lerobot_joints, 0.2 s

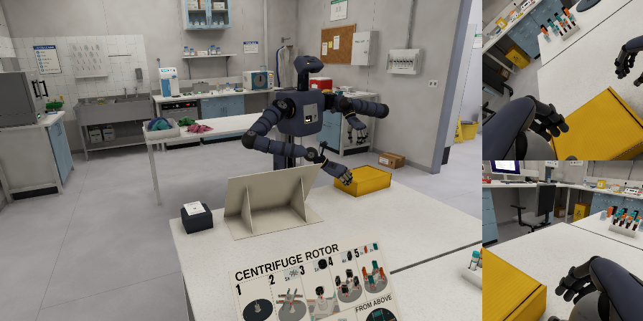R joints 47 66 -69 111 54 -24 57, 532 -189 104, 8 56 -83, 98 10 17, 28, tips 15 25 124, 21 68 126, 4 68 126, -13 69 122, -27 71 109. L joints 81 22 -74 125 51 -103 83, 439 1 243, 0 0 -100, -99 16 0, 34, tips 15 -25 124, 21 -72 125, 4 -75 125, -13 -74 122, -27 -76 109. Torso joints 724. Base. Camera 1379 -1397 726, -78 53 -34, 58 82 -5
{"right_j1.pos": 47.5, "right_j2.pos": 66.1, "right_j3.pos": -69.1, "right_j4.pos": 111.2, "right_j5.pos": 54.1, "right_j6.pos": -23.6, "right_j7.pos": 56.8, "right_grip.pos": 29, "right_thumb_x.pos": 14.6, "right_thumb_y.pos": 25.3, "right_thumb_z.pos": 124.4, "right_index_x.pos": 21.1, "right_index_y.pos": 68.0, "right_index_z.pos": 125.8, "right_middle_x.pos": 3.8, "right_middle_y.pos": 68.0, "right_middle_z.pos": 125.9, "right_ring_x.pos": -12.6, "right_ring_y.pos": 68.8, "right_ring_z.pos": 121.7, "right_little_x.pos": -27.3, "right_little_y.pos": 70.6, "right_little_z.pos": 109.5, "left_j1.pos": 80.5, "left_j2.pos": 21.8, "left_j3.pos": -74.2, "left_j4.pos": 124.9, "left_j5.pos": 51.5, "left_j6.pos": -103.5, "left_j7.pos": 83.1, "left_grip.pos": 35, "left_thumb_x.pos": 15.1, "left_thumb_y.pos": -24.7, "left_thumb_z.pos": 123.6, "left_index_x.pos": 21.0, "left_index_y.pos": -72.2, "left_index_z.pos": 124.8, "left_middle_x.pos": 3.9, "left_middle_y.pos": -74.5, "left_middle_z.pos": 124.8, "left_ring_x.pos": -12.7, "left_ring_y.pos": -74.5, "left_ring_z.pos": 121.6, "left_little_x.pos": -27.1, "left_little_y.pos": -76.4, "left_little_z.pos": 109.2, "t1.pos": 724.0, "forward.pos": 0.0, "left.pos": 0.0, "turn_left.pos": 0.0}

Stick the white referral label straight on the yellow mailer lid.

{"right_j1.pos": 42.2, "right_j2.pos": 68.9, "right_j3.pos": -66.4, "right_j4.pos": 113.9, "right_j5.pos": 44.9, "right_j6.pos": -19.6, "right_j7.pos": 60.0, "right_grip.pos": 29, "right_thumb_x.pos": 14.7, "right_thumb_y.pos": 24.7, "right_thumb_z.pos": 124.4, "right_index_x.pos": 21.1, "right_index_y.pos": 68.1, "right_index_z.pos": 125.7, "right_middle_x.pos": 3.9, "right_middle_y.pos": 68.2, "right_middle_z.pos": 125.9, "right_ring_x.pos": -12.5, "right_ring_y.pos": 68.2, "right_ring_z.pos": 121.7, "right_little_x.pos": -27.3, "right_little_y.pos": 70.8, "right_little_z.pos": 109.5, "left_j1.pos": 80.4, "left_j2.pos": 22.0, "left_j3.pos": -74.2, "left_j4.pos": 124.8, "left_j5.pos": 51.4, "left_j6.pos": -103.3, "left_j7.pos": 82.9, "left_grip.pos": 41, "left_thumb_x.pos": 15.1, "left_thumb_y.pos": -19.6, "left_thumb_z.pos": 124.0, "left_index_x.pos": 21.1, "left_index_y.pos": -74.2, "left_index_z.pos": 125.0, "left_middle_x.pos": 3.9, "left_middle_y.pos": -73.6, "left_middle_z.pos": 125.3, "left_ring_x.pos": -12.7, "left_ring_y.pos": -74.3, "left_ring_z.pos": 121.6, "left_little_x.pos": -27.1, "left_little_y.pos": -76.2, "left_little_z.pos": 109.3, "t1.pos": 724.0, "forward.pos": 0.2, "left.pos": 0.0, "turn_left.pos": 0.0}
